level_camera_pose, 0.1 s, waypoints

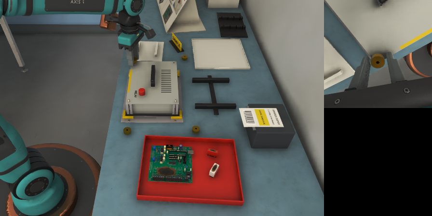R -107 596 857, 0 100 1, -36 1 -93, 32. Camera 671, 0 70 71, 100 0 0
R473649464500600501464501407032

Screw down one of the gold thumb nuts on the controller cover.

R474649464500600501538501408032
